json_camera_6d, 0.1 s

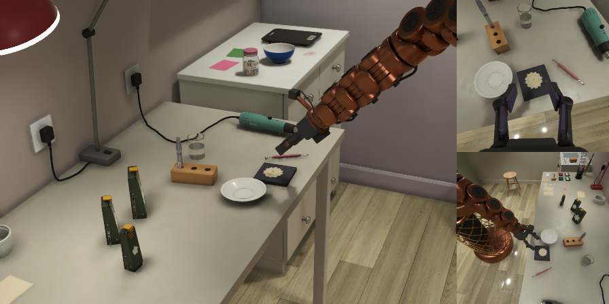R 162 -20 1705, -52 47 71, 60 -38 70, 60. Camera 1628, -4 -89 -46
{"arm": {"position": [0.162, -0.020, 1.705], "rotation": [-0.603, -0.793, 0.084, 0.603, -0.385, 0.699], "gripper": 0.060}}

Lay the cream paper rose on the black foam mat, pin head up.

{"arm": {"position": [0.163, -0.022, 1.704], "rotation": [-0.606, -0.790, 0.088, 0.601, -0.383, 0.702], "gripper": 0.060}}
